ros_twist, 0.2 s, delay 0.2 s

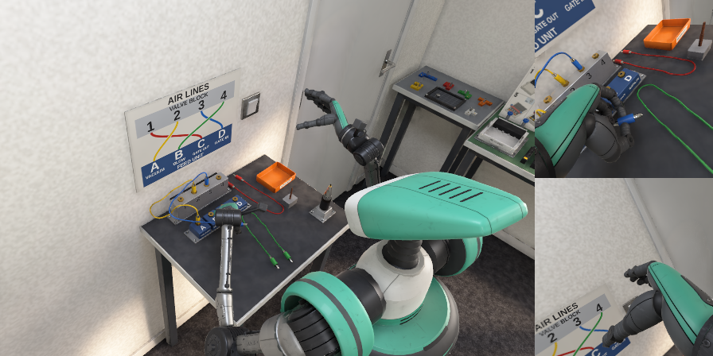R 511 -144 452, 81 55 -20, 57 -70 43, 96, tips 15 -12 123, 21 106 124, 4 106 125, -13 107 122, -28 104 102. L 520 56 52, -6 -24 -97, -93 36 -3, 1, tips 18 -34 106, 21 -57 108, 7 -43 66, -10 -40 59, -21 -40 53. Base. Camera -148 600 1076, 53 -51 -68, -61 -78 11

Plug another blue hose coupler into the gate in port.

right_twist: {linear: {x: 0.000, y: 0.000, z: 0.000}, angular: {x: 0.00, y: 0.00, z: 0.00}}
right_gripper: {position: 0.096}
right_thumb: {thumb_x: 0.000, thumb_y: 0.000, thumb_z: 0.000}
right_index: {index_x: 0.000, index_y: 0.000, index_z: 0.000}
right_middle: {middle_x: 0.000, middle_y: 0.000, middle_z: 0.000}
right_ring: {ring_x: 0.000, ring_y: 0.000, ring_z: 0.000}
right_little: {little_x: 0.000, little_y: 0.000, little_z: 0.000}
left_twist: {linear: {x: 0.067, y: -0.044, z: 0.125}, angular: {x: 0.98, y: -0.67, z: -0.24}}
left_gripper: {position: 0.000}
left_thumb: {thumb_x: 0.005, thumb_y: -0.016, thumb_z: -0.011}
left_index: {index_x: 0.002, index_y: 0.008, index_z: -0.008}
left_middle: {middle_x: 0.000, middle_y: -0.005, middle_z: -0.002}
left_ring: {ring_x: -0.002, ring_y: -0.004, ring_z: -0.005}
left_little: {little_x: 0.000, little_y: 0.000, little_z: 0.000}
cmd_vel: {linear: {x: 0.000, y: 0.000}, angular: {z: 0.00}}
